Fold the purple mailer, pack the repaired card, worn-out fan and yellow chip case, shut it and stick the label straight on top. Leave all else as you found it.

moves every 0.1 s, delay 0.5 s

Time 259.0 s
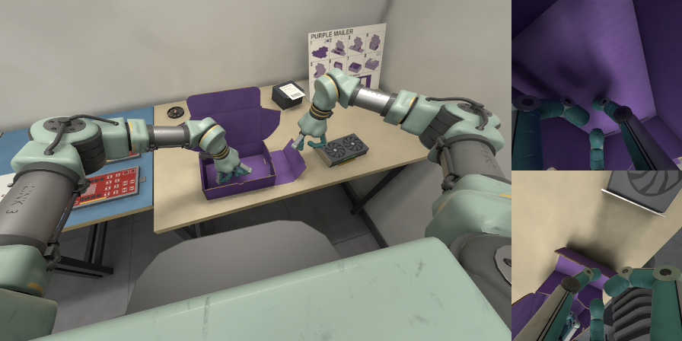C555 R546633365484599496519499402010t500499647i517509608m484510608e605569317 L485653348525597507478498598009t500500647i516490609m483491608e417567306 E487555

hold
hold
hold
Rt500496502i501501504m499500504
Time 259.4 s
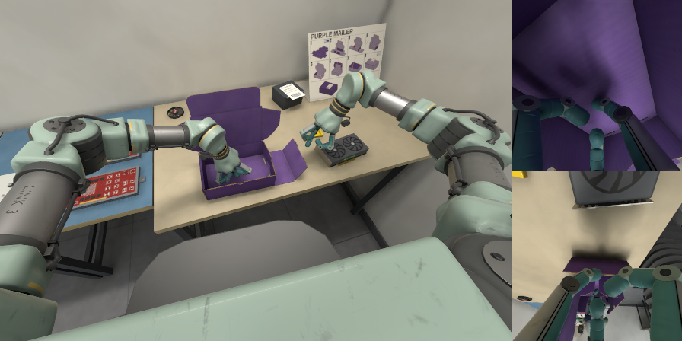C555 R552633369457590490479480404009t500500647i517509608m484510608e610574312 L484653348525597507478498598009t500500646i516490609m483491608e417567306 E487555

Rt500479507i508505521m492505521
Rt500448508i529517537m471517537
Rt500430500i543525534m457525534 Lt500512506
Ri546526517m454526517
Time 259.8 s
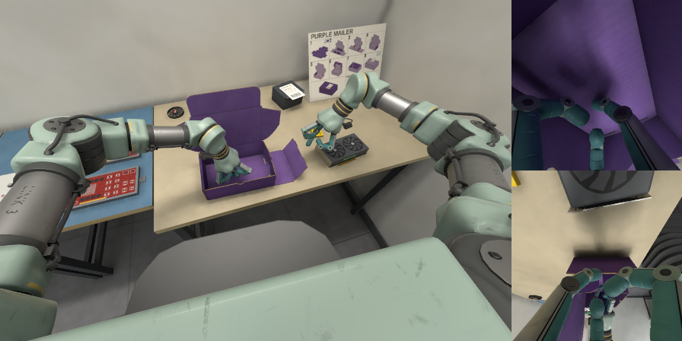C555 R553633369454588490476476406009t500500647i517509608m484510608e610575312 L485653348525597507478498598009t500500646i516490609m483491608e417567306 E487555

Rm470517503
Rt500485494
Rt500492497i505503499m495503499
hold
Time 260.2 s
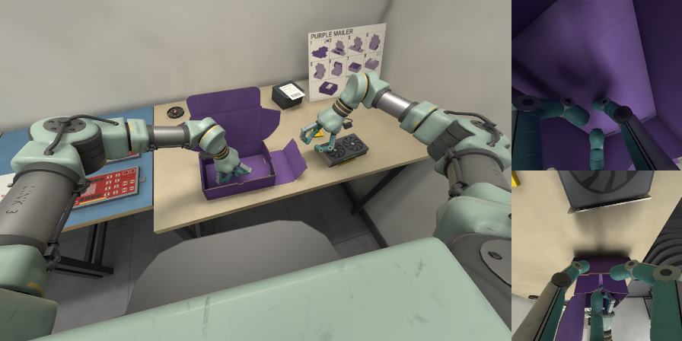C555 R553633369454588490476477406056t500466655i532518638m468519638e610575312 L484653348525597507478498598009t500500646i516490609m483491608e417567306 E487555

Rt500504500i494497501m504497501
Rt500521506i481489506m519489506
Rt500525506i481489505
Rt500523504i481489504m519489504
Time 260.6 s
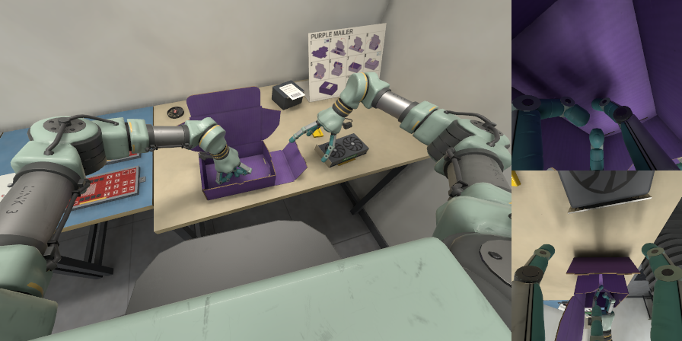C555 R553633369454588490476477406142t500422648i570540647m430540647e610575312 L484653348525597507478498598009t500500646i516490609m483491608e417567306 E487555

Ri483491502m516491502
Rt500509500i486492500m513493500
Rt500508499i489494499m511494499
Rt500509498i492496498m508495498
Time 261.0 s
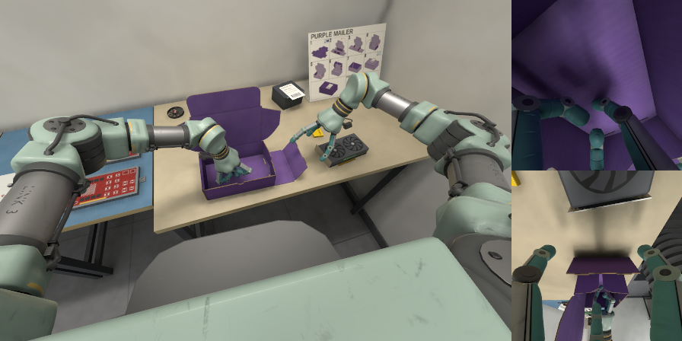C555 R553633369454588490476477406124t500431650i561535650m439535650e610575312 L484653348525597507478498598009t500500646i516490609m483491608e417567306 E487555

Rt500510497i493496498m507496498
Rt500511496i494497497m506496497
Rt500510495i494497497m506496497 Lt500512505
Rt500507497i495497497m506497497
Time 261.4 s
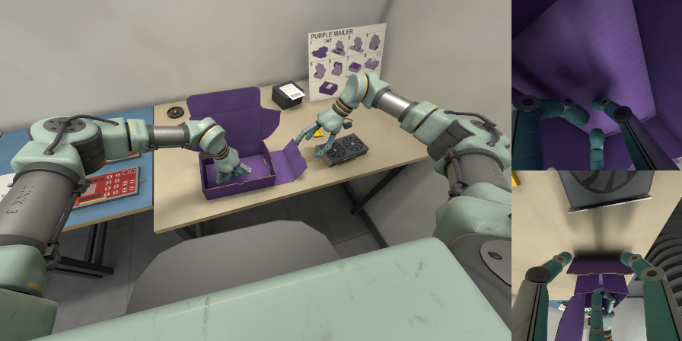C555 R553633369454588490476477406082t500450653i541524652m458525653e610575312 L484653348525597507478498598009t500500646i516490609m483491608e417567306 E487555

Ri496498498m505497498
Lt500511506
R497500499i499499499m502499499
R486509497 Lt500510506
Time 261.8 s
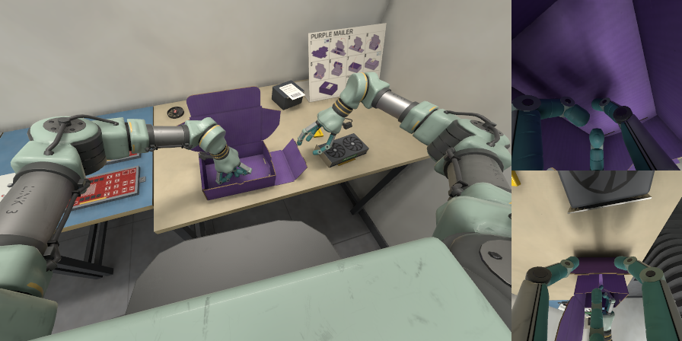C555 R553633369454588490476477406060t500463649i532519649m466519650e610575312 L484653348525597507478498598009t500500646i516490609m483491608e417567306 E487555

R475520495500499500500
R469533493
R473538494
R482530495
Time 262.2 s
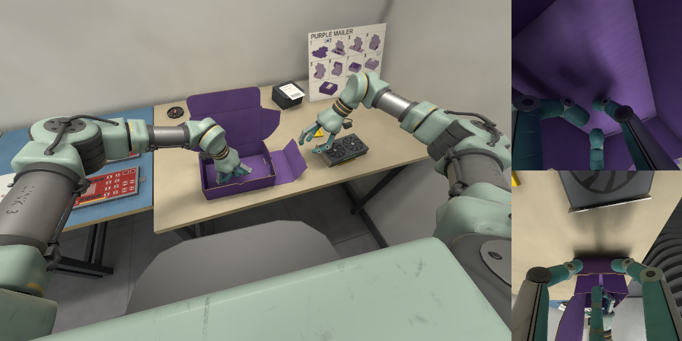C555 R553633369454588490476477406049t500468647i528517647m472516647e610575312 L484653348525597507478498598009t500500646i516490609m483491608e417567306 E487555

Lt500511506
hold
hold
hold
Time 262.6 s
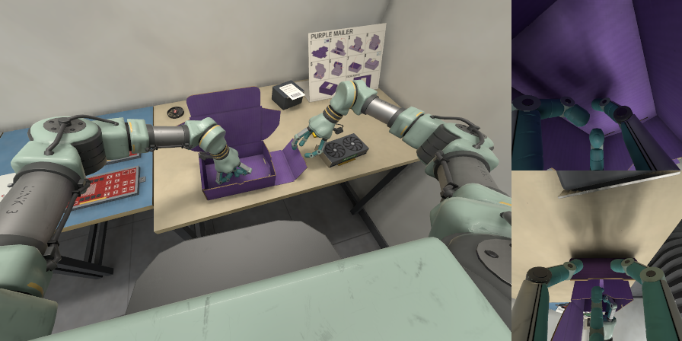C555 R545641368454588489477476406048t500468647i528516646m473516647e607578313 L484653348525597507478498598010t500499646i516490609m483491608e417567306 E487555

R499499499t500511502i492496502m508496502
Rt500512502
Rt500513501i492496502m508495502
Rt500517497i490494499m511494499
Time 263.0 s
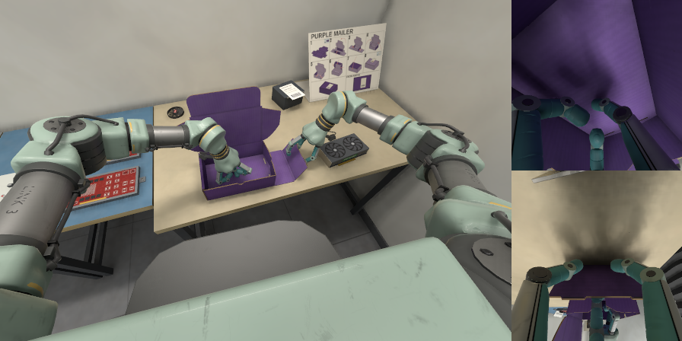C555 R542647367454588489477476406048t500468647i528516646m473516647e604582313 L485653348525597507478498598010t500499646i516490609m483491608e417567306 E487555

Rt500516496i489493498m512493497 Lt500512506
Ri488493497m513492496
Ri488493496m511493496
Rt500504499m511493496
Rt500506498m513492494
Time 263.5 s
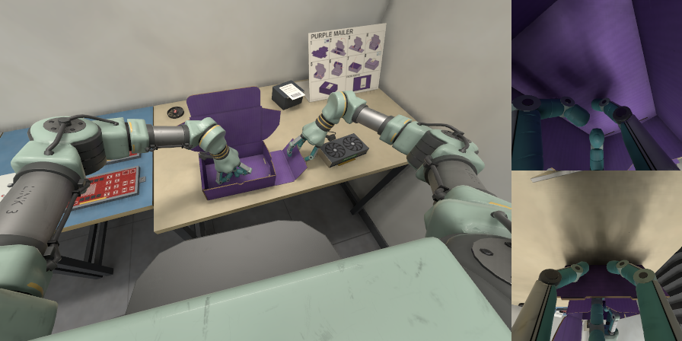C555 R542647367454588489477477406030t500479649i521513649m479512649e604582313 L485653348525597507478498598010t500499646i516490609m483491608e417567306 E487555

Rt500508497
Rt500510495
Rt500510494
Rt500511493
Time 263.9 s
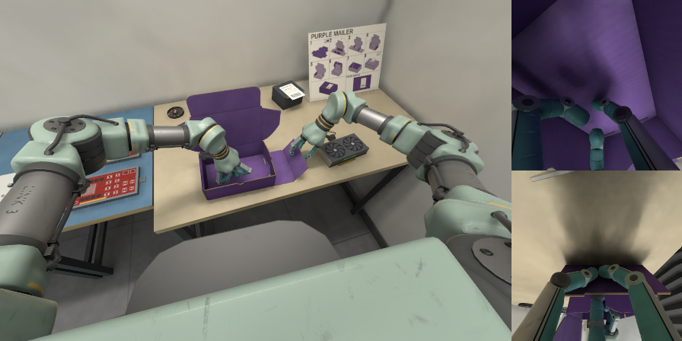C555 R542647367454588489477476406003t500493645i509505646m490506647e604582313 L485653348525597507478498598010t500499646i516490609m483491608e417567306 E487555

hold
R497496498
R494492498500500499500 Lt500513505
R491486497501500497500
R489482497502500494500
R486478496503500491500 Lt500511506
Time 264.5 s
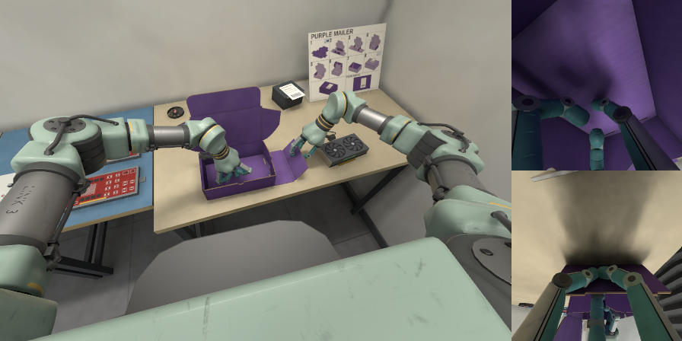C555 R542647367454588489477476406001t500495645i508505646m491506648e604582313 L485653348525597507478498598010t500499646i516490609m483491608e417567306 E487555

R483474495503500489500 L498506497
R477472493503500486500 Lt500510506
R472470492504500484500
R467472491504500482500
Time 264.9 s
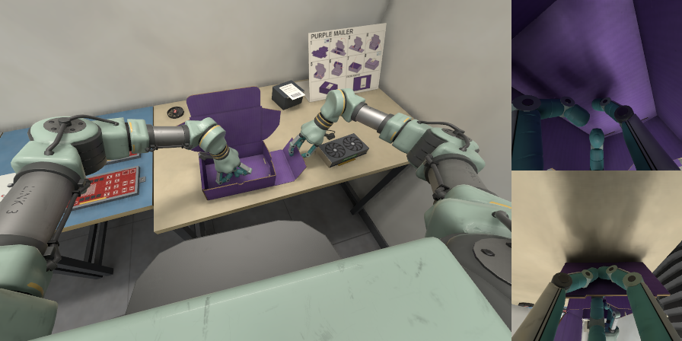C555 R540644367456589490476477406001t500495645i508505646m491506648e604582313 L485653347525597507478498598009t500500646i516490609m483491608e417567306 E487555

R463475490504500481500
R459480490505499480500
R457485489505499479500t500501499i493495496
R463490490505499482500i489493494
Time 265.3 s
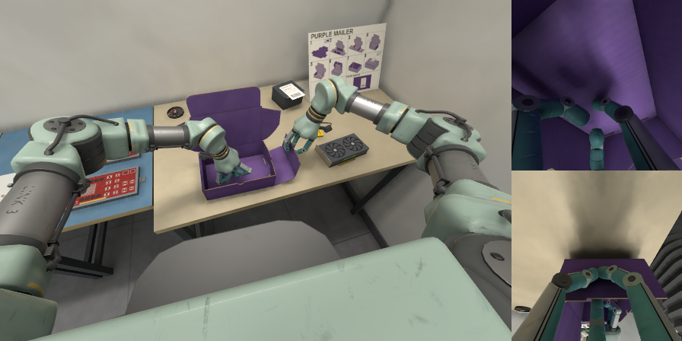C555 R535637365468594493473484405001t500495645i508505646m490507648e602577317 L484653348525597507478498598009t500500646i516490609m483491608e417567306 E487555

R476494493503500488500i486492492
R488498497t500503499
Rt500504499i484493491
Rt500506499i483494490
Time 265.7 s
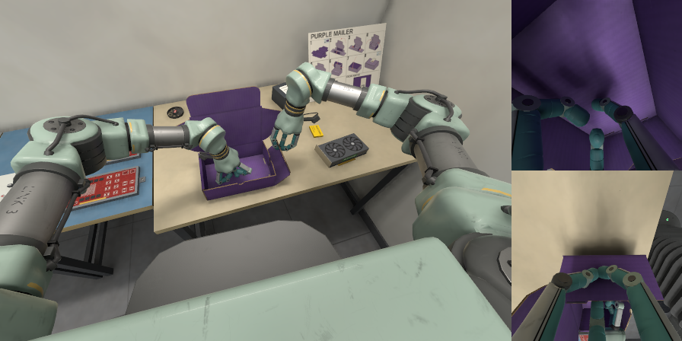C555 R524629363490599498471495404002t500495645i508505646m489508649e591569325 L484653348525597507478498598010t500500646i516490609m483491608e417567306 E487555

Lt500510506
Rt500490500i508504500m496502500
Rt500490498m490505501
Rt500490498i508504499m492504499
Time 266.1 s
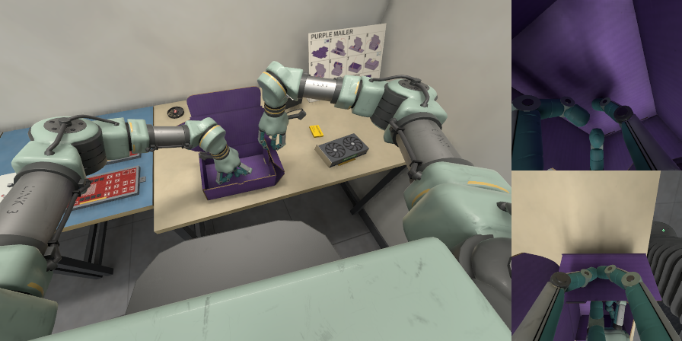C555 R518627361504600501471502404002t500494645i507503646m488506649e579564331 L485653348525596507478498598009t500500646i516490609m483491608e418567306 E487555

Rt500489498i507505499m490505500
Rt500488501i507506499m488507501
Rt500492502i506507498m485509502
Ri507508499m485509502 Lt500512506
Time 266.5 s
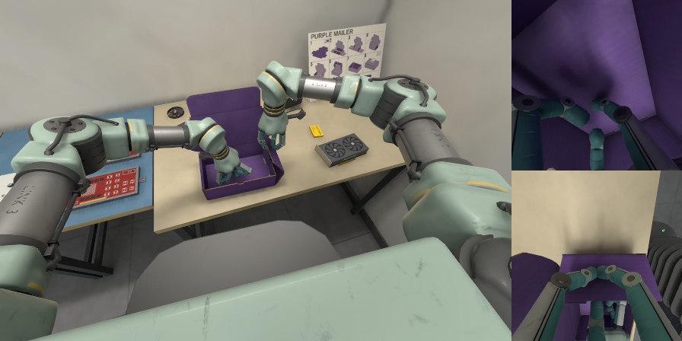C555 R517627361504600501471502404006t500490646i509503645m487507649e579564331 L485653348525597507478498598010t500499646i516490609m483491608e417567306 E487555

Ri509510501m488507501
Ri511509503
Rt500501500i506504504
Rt500502500i499496502
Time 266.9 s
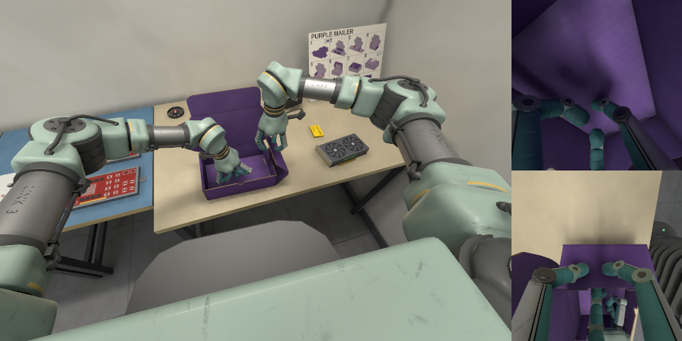C555 R517627361503600501471502404033t500476645i518508644m474514650e579564331 L485653348525597507478498598010t500499646i516490609m483491608e417567306 E487555

Rt500503499i494493500
Ri494494499
Rt500502498i496497499 Lt500512506
Rt500501499 Lt500513506
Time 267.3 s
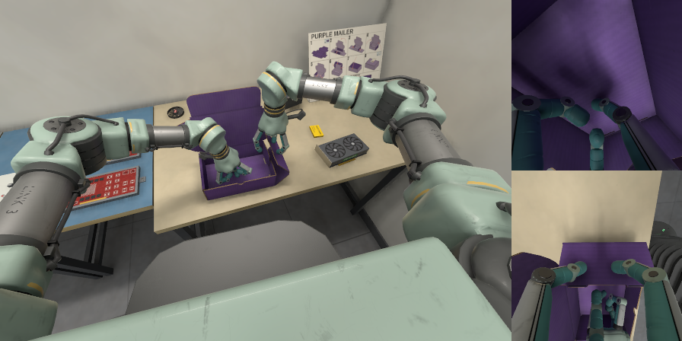C555 R517627361503600501471502404054t500474646i529519645m461522651e579565331 L485653348525597507478498598010t500499646i516490609m483491608e417567306 E487555

Rt500499500
Rt500498501
R499500500t500497502
R499501500t500496502
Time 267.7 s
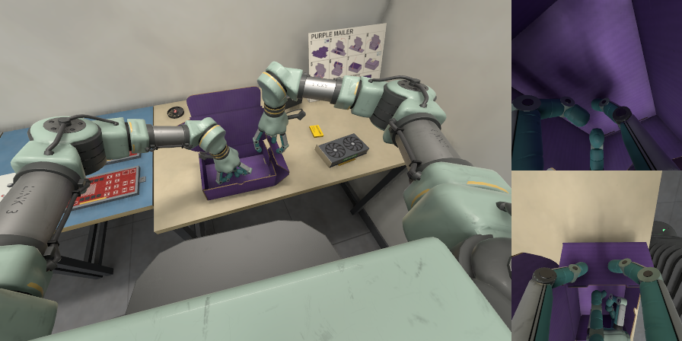C555 R517627361503600501471502404049t500476645i525513646m460522651e579565331 L485653348525597507478498598010t500499646i516490609m483491608e417567306 E487555

Ri498499500
Rt500501500
Ri496499499
Rt500502499i496499499 Lt500513505
Ri496499499
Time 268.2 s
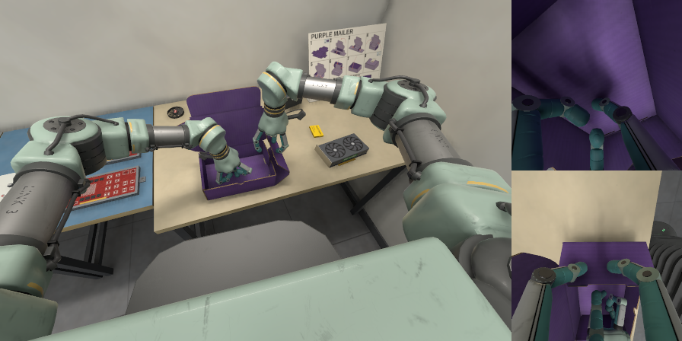C555 R517627361503600501471502404049t500475646i524512646m460522651e579565331 L485653348525597507478498598010t500500647i516490609m483491608e417567306 E487555

R506497501498500506500
R518494504495500517500i499501500 Lt500511506
R532492507493500528500i501502500 Lt500511506
R542493509492500534500i503503501
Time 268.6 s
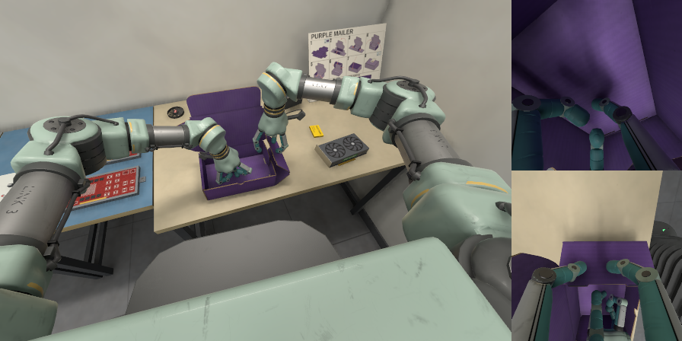C555 R517628361503600501471502404048t500474647i523511646m460522651e579565331 L485653348525597507478498598010t500500646i516490609m483491608e417567306 E487555

R549497511492500536500i503501501 Lt500511506
R554504513491500537500i501500500
R560512515492501536500m499501498
R566520516492501533500t500499500m498502497 Lt500510506
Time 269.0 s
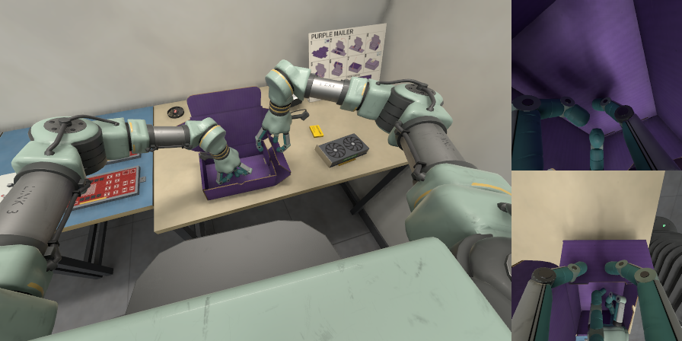C555 R520627362493600498471496404047t500475646i521511645m460522651e583566329 L485653347525596507478498598009t500500646i516490609m483491608e418567306 E487555

R557519513495501526500t500499501i500501501m497502497
R536512508498500516500m498501498
R514505503500500507500m499501498
hold
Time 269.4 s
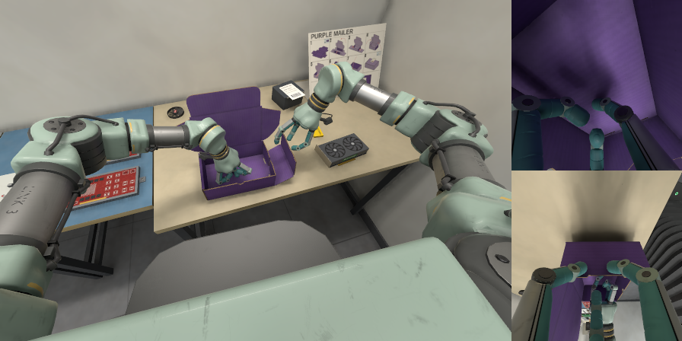C555 R535626365454588488478475406048t500475646i523512646m460522651e603573318 L484653348525597507478498598009t500500646i516490609m483491608e417567306 E487555

hold
Lt500512506
R498502499
R495516498499500501500
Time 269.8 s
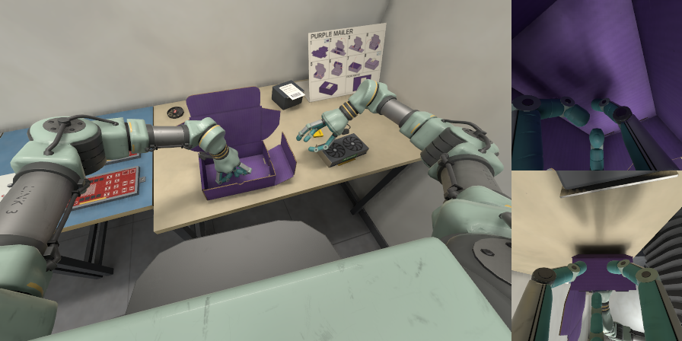C555 R551632369431571484485465408051t500474647i523513647m458524648e609579311 L484653348525597507478498598010t500499646i516490609m483491608e417567306 E487555

R490530497499499503500
R481532494
R473522493499500502500
R468507491
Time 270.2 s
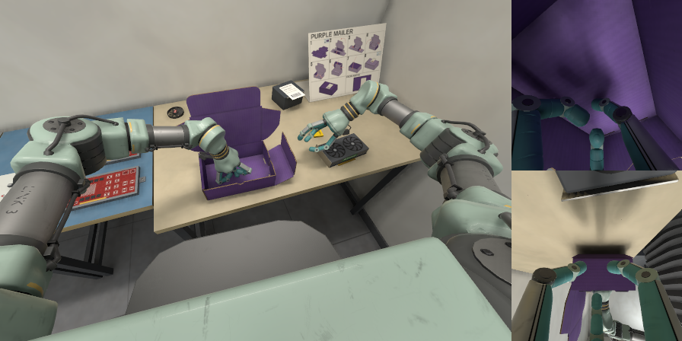C555 R552632369431571484485465408051t500474647i523513647m458524647e609579311 L484653348525597507478498598010t500499646i516490609m483491608e417567306 E487555

R466496491499500502500
R464491490e492510500
R462491490500500503500m499500500e491511501
R459494489
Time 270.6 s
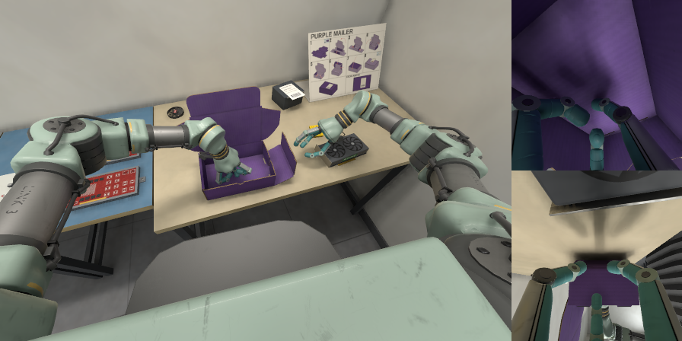C555 R548641369429568483487463408051t500474647i523513647m458524647e606583311 L484653348525597507478498598010t500499646i516490609m483491608e417567306 E487555

R458497489500500499500m498501500 Lt500512505
R459494489503500487500
R462490490506500474500m498501500
R466487491509500465500
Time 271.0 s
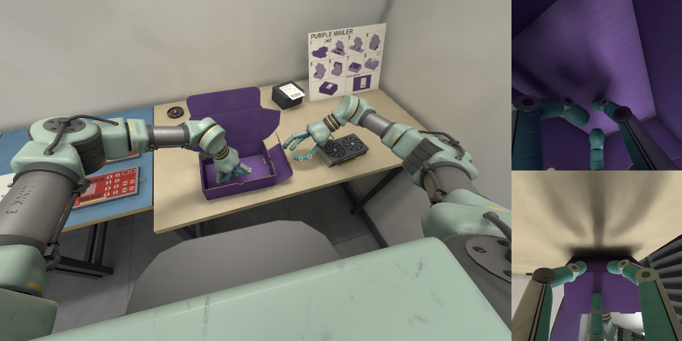C555 R537640366428567482488462408051t500474647i523513647m458524647e603587311 L484653348525597507478498598010t500499646i516490609m483491608e417567306 E487555

R469490492510500463500t500499500
R476499494508500469500m501499500
R484509496506500476500t500499499i500501499m503499500
R492517498505500480500i499501499m505498500
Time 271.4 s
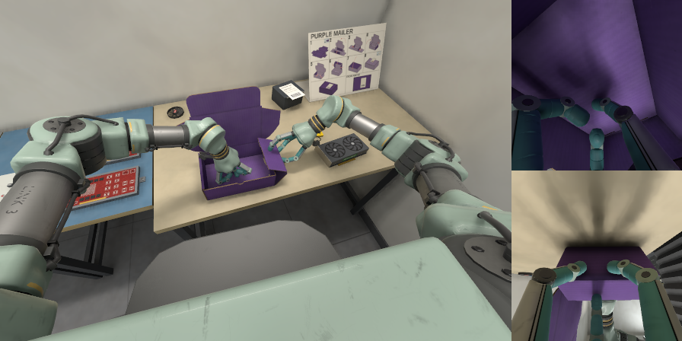C555 R524639363432571483486464408052t500474647i523513647m457525646e600589312 L484653348525597507478498598009t500500646i516490609m483491608e417567306 E487555

R495521498504500482500t500500499m505497501 Lt500510506
R497516499504500487500i499501500m505497501
Rt500501501i500501501m503498501
R499502499501500497500m500500501
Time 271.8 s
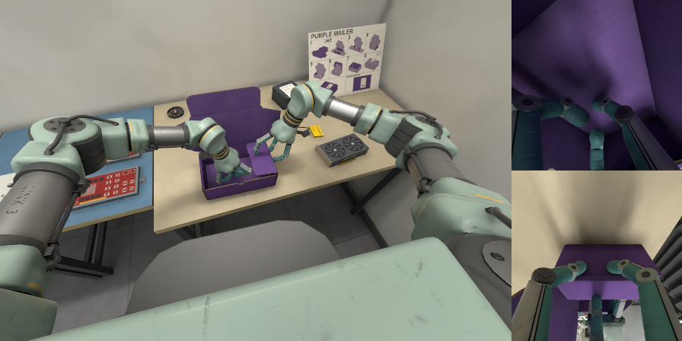C555 R515638361464593491475481405053t500473647i523513647m456525646e593580321 L485653348525597507478498598009t500500646i516490609m483491608e417567306 E487555

Ri500500502m496501500
Rm493503499
Rm491503498
Rt500501500i498499500m493503498
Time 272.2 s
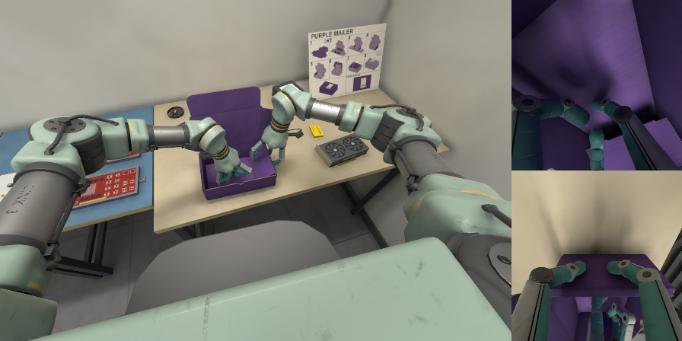C555 R514644361482598495472491404050t500473646i523513646m461523647e584578326 L485653348525597507478498598010t500499646i516490609m483491608e417567306 E487555

Rt500507499i494496498m510494500
Rt500510499i491495496m514492501
Rt500512498i489494495
Rt500511498i489496495
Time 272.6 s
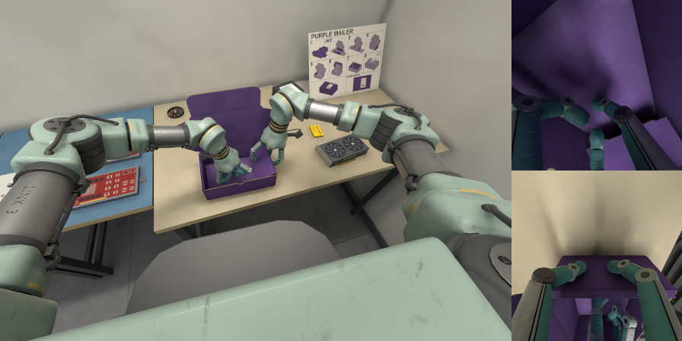C555 R514644361484599496472491404053t500473647i523514648m457525647e583578326 L485653348525597507478498598010t500499646i516490609m483491608e417567306 E487555

Rt500509497i492498497
Rt500505497i496502499 Lt500512506
Rt500500497i500505502
hold
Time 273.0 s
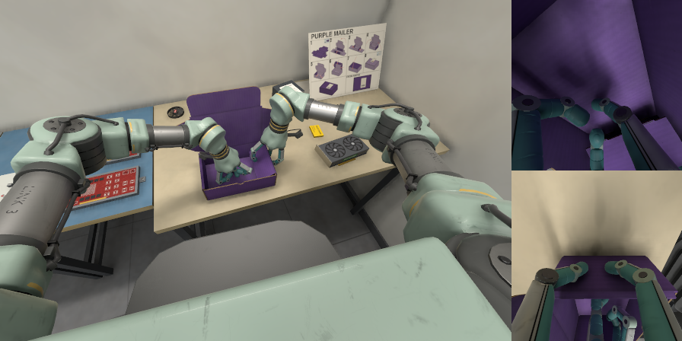C555 R514644361484599496472491404045t500478647i519510646m459523647e583578326 L485653348525597507478498598010t500499646i516490609m483491608e417567306 E487555

hold
Rt500495503i505505502
Rt500493504i507507502
Rt500491505i509509502
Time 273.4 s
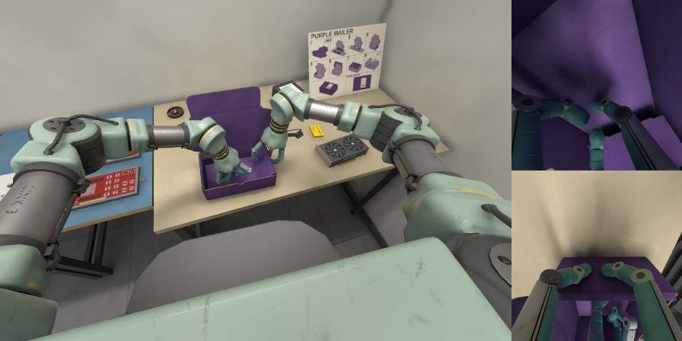C555 R515644361484599496472491404037t500481646i516508644m462521647e583578326 L484653348525597507478498598010t500499646i516490609m483491608e417567306 E487555

Ri507508501 Lt500512506
Rt500498500i502505500
Rt500505497i495500499
hold
R499502499501500496500
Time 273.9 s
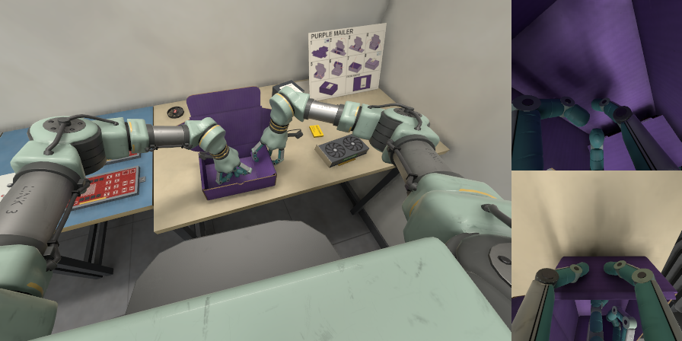C555 R514644360484599496472491404043t500476647i521511647m463520647e583578326 L485653348525597507478498598010t500499646i516490609m483491608e417567306 E487555

R497505499502500491500
R497506499503500489500
R497504499
Rt500502500
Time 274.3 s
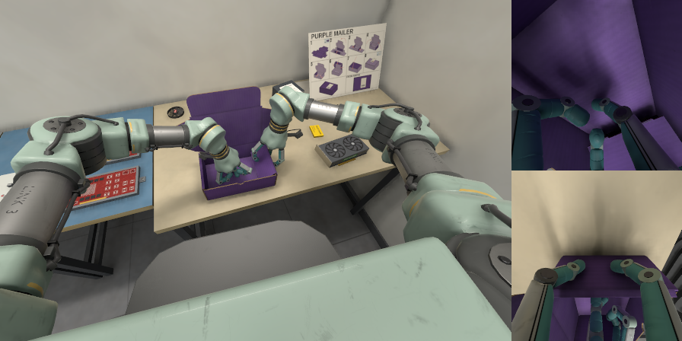C555 R514644360484599496472491404051t500472649i526517648m464519647e583578326 L485653348525597507478498598010t500499646i516490609m483491608e417567306 E487555

Rt500503499
Rt500504499
Rt500505499
Rt500505499m512494501
